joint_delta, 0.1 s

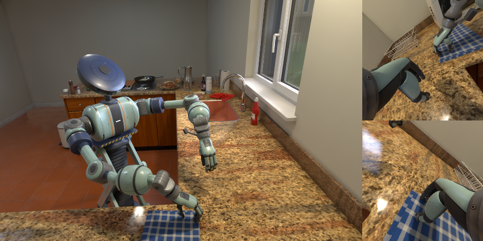R joints 72 12 -49 46 60 -65 -17, 757 -91 21, 2 1 -100, 77 64 2, 38, tips 15 20 124, 21 74 125, 4 73 125, -12 75 122. L joints 100 34 -96 81 85 -53 21, 681 120 126, 3 -2 -100, -86 50 -3, 39, tips 15 -20 124, 21 -74 125, 4 -74 125, -12 -75 122. Torso joints 387. Camera 1242 -621 771, -64 66 -39, 73 68 -3

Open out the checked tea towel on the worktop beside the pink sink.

R500499500496500501497500t500500500i500500500m500500500r500500500 L500500500500500500500501t500500500i500500500m500500500r500500500
